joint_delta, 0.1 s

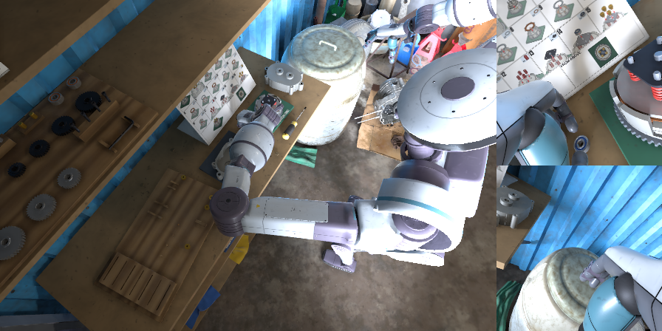R joints 62 140 -78 133 66 -11 48, 300 -654 151, -1 0 -100, 94 -35 0, 119, tips 21 -14 152, 30 130 154, 6 130 155. L joints 111 24 -104 106 42 -69 85, 709 -92 12, 0 0 -100, -98 19 0, 18, tips 24 -31 133, 25 -85 136, 9 -54 92. Torso joints 448. Base. Camera 324 556 1185, 23 -37 -90, -89 -44 -5

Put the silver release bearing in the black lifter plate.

R497502502500503504499500t500500500 L499497491496492507507501t500500500i500500500m500500500 T499 B500500500
